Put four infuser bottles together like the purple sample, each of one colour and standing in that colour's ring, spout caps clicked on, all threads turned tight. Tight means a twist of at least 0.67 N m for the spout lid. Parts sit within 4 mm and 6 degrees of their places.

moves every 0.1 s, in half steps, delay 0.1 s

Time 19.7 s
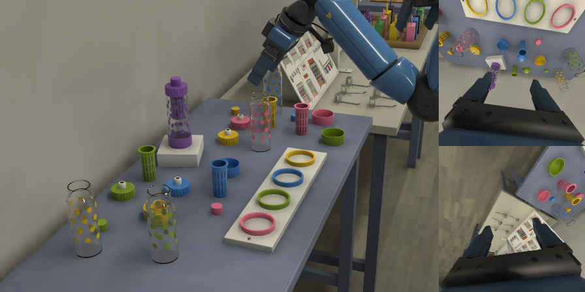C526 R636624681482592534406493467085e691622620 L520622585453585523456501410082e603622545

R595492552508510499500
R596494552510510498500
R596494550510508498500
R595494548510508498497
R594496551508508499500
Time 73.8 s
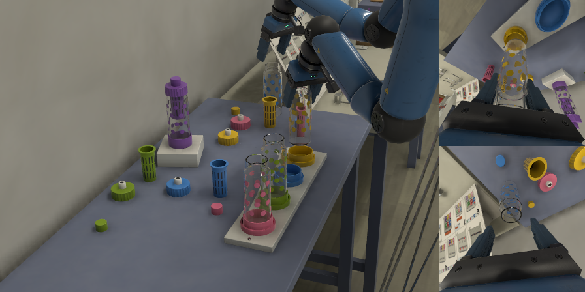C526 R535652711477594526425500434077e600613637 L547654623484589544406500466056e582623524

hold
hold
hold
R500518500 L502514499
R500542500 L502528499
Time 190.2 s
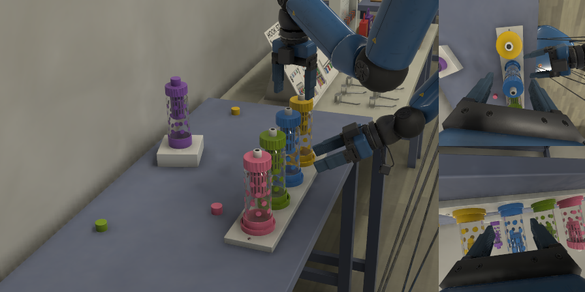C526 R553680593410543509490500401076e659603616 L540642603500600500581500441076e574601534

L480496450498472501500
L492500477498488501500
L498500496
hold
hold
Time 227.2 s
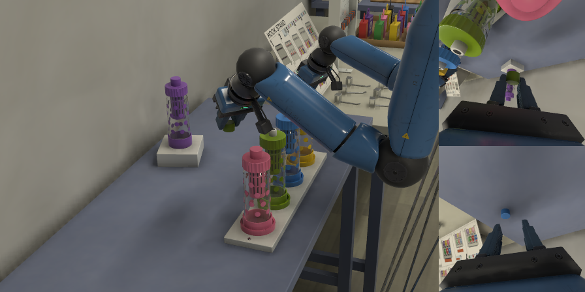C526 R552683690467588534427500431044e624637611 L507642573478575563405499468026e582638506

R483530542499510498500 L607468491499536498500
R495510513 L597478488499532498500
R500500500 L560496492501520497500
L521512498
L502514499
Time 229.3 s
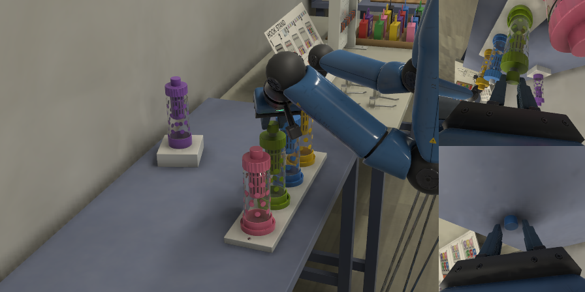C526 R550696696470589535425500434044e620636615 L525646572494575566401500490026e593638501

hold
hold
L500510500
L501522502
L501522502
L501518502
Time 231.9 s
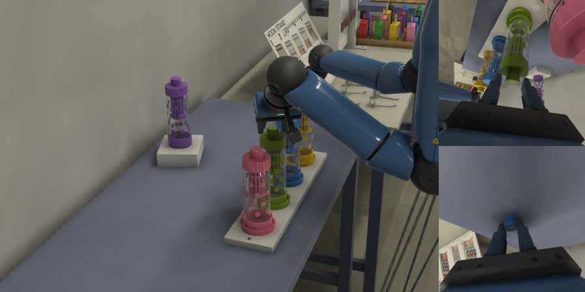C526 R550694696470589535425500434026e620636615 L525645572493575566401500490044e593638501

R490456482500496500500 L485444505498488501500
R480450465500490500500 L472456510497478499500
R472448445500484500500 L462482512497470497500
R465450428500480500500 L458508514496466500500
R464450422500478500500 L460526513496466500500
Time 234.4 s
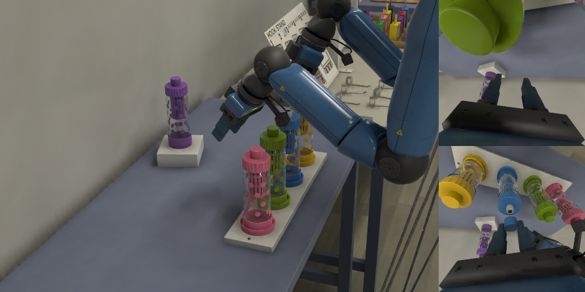C526 R534640594454589497507500400026e623638601 L499654580456581538435500424044e580637510

hold
hold
hold
hold
hold
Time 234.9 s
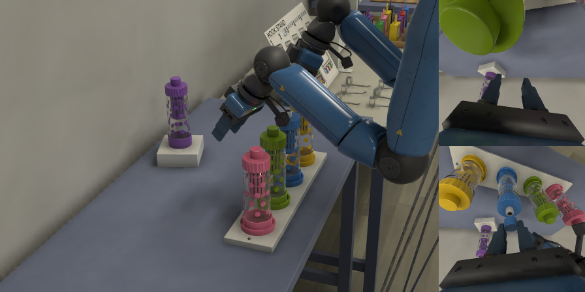C526 R534640594454589497507500400026e624638601 L499654580456581538435500424044e580637510

R500514500
R502528499
R502528499
R500520500
R500510500
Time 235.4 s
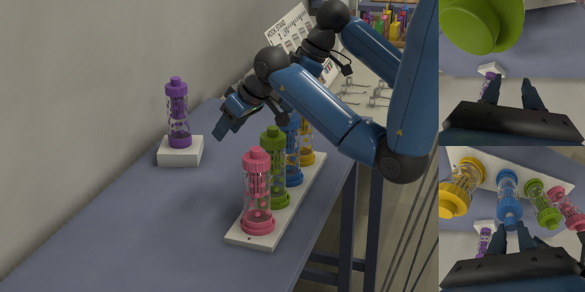C526 R534646594454589497507500400026e627638601 L499654580456581538435500424044e580637510

hold
hold
R500500500
R500502500
R500512500
R500520500
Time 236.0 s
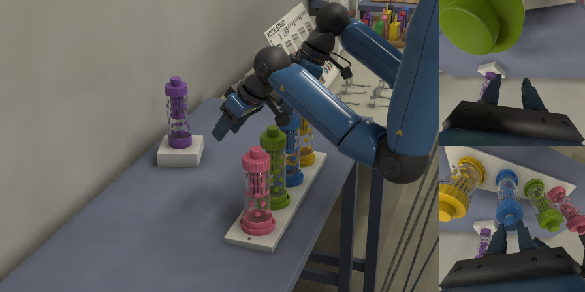C526 R534647594454589497507500400026e628638601 L499654580456581538435500424044e580637510

R497522499
R497522499
R498522501
R498518501 L498502501500498500500
R501506502
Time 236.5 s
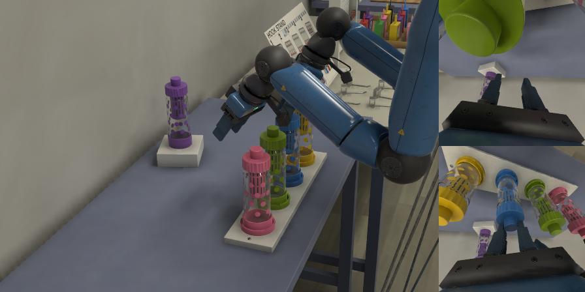C526 R534649594453588497507501400026e629638601 L499654580455581538435500424044e581637510

R503494501
R500490500
hold
R502496499
hold
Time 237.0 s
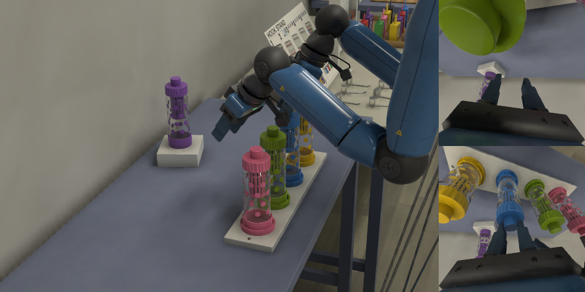C526 R534648594454589497507500400026e628638601 L499654580455581538435500424044e581637510

hold
hold
hold
hold
R500498500
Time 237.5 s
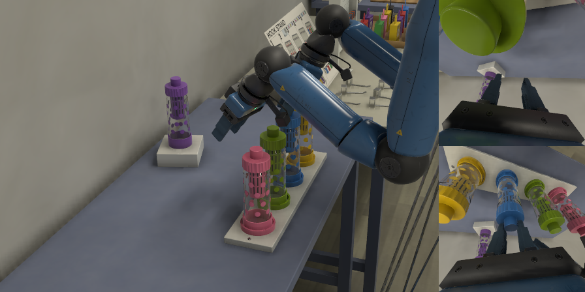C526 R534648594454589497507500400026e628638601 L499654580455581538435500424044e581637510

hold
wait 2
R501504502
R501508502500500500518
hold
R502500499
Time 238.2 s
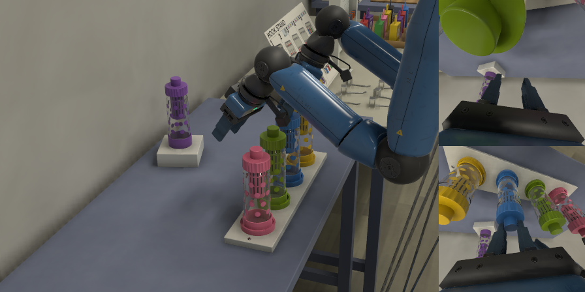C526 R534649594454589497507500400026e629638601 L499654580455581538435500424044e581637510

hold
hold
hold
L497496497500500500536
R500492500 L482480473500492500500
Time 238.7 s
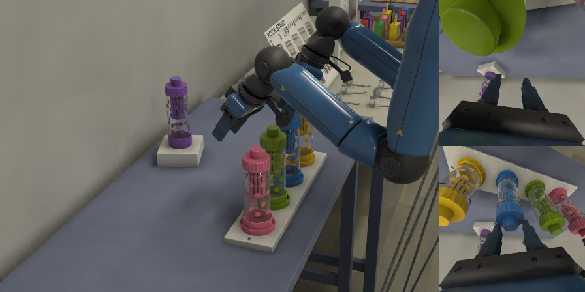C526 R534649594454589497507500400044e629638601 L499654580455581538435500424044e580637510

R499480503500500500536 L468464446499484498500
R497464519500504504500 L461456436499482498500
R495450539499512509500 L460456437499482498500
R492444562500518515500 L460456437499482498500
R493442579500522520500 L460456437498482501500
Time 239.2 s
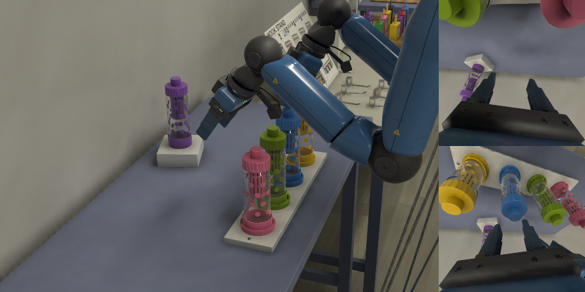C526 R533639600449586500501500400044e626638601 L489644565452582531447500415080e575636511

R493442586502524519500 L460454437498482501500
R492442588503526518500 L464458442499482498500
R490442587504526520500 L478474464499488498500
R491446580504522520500 L493492488
R495466550503514512500
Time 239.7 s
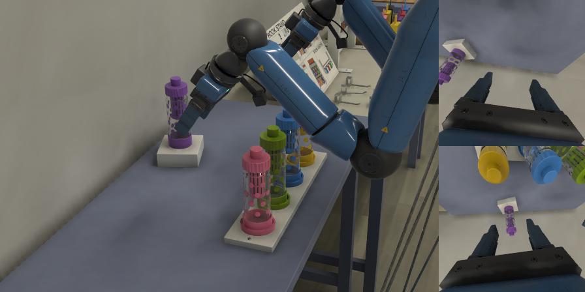C526 R531624624436575514478500402075e622637604 L481634552449583524459500409080e568635512

R501488517
hold
hold
L499500498
hold
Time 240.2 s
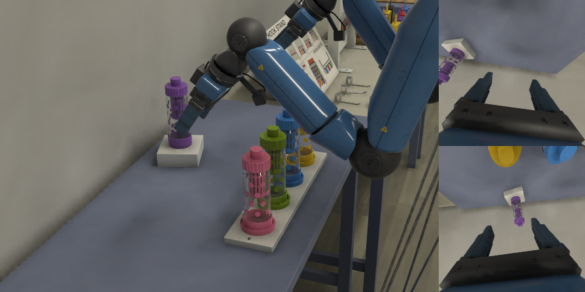C526 R531621628434573517474500403080e621637604 L481634552449583523459500409080e568635512

hold
R500500500
hold
R499500498
hold
hold
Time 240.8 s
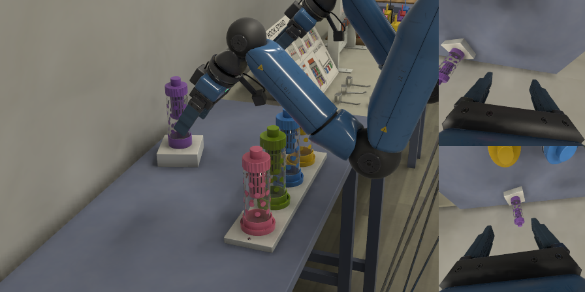C526 R530621628434573517474500403080e621637604 L481634552449583523459500409080e568635512

hold
hold
hold
hold
hold
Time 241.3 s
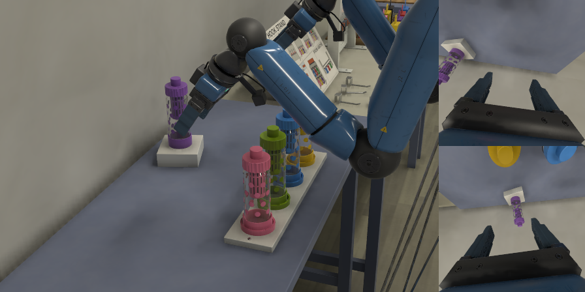C526 R530621628434573517474500403080e621637604 L481634552449583523459500409080e568635512

hold
hold
hold
hold
hold
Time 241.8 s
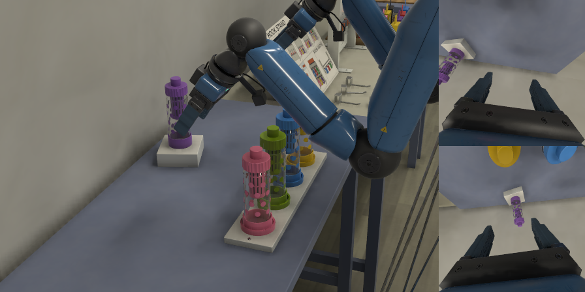C526 R530621628434573517475500403080e621637604 L481634552449583523459500409080e568635512

done
